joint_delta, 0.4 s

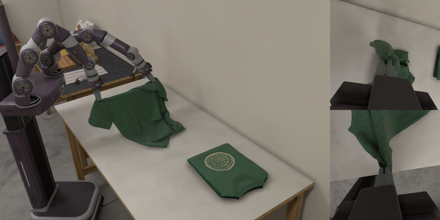R joints -24 26 5 119 5 26 -16, 393 -33 274, 6 6 -100, 59 -81 -2, 3. L joints -4 47 20 55 -19 30 55, 690 183 275, 48 13 -87, 55 -82 17, 5. Torso joints 828. Base. Camera 944 -1673 1137, -9 86 -50, 100 7 -6

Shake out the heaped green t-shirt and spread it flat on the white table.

R427542531498480436589502 L545476546563545415435501
